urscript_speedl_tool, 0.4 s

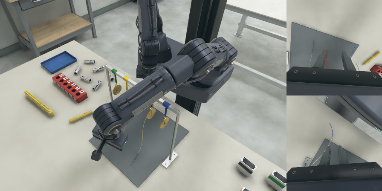R 22 717 744, -2 100 -8, 99 1 -10, 20. L -119 686 409, -9 97 21, -89 -17 42, 42. Base. Camera 1654, 0 72 70, 100 0 0

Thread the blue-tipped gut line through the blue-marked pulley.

speedl(in_tool([0.025, -0.016, 0.079, 0.03, 0.09, 0.62]), a=5) # right
rq_move(209) # right
speedl(in_tool([-0.051, -0.042, -0.215, 0.01, 0.12, -0.27]), a=5) # left
rq_move(158) # left
set_base([0.000, 0.000, 0.000])
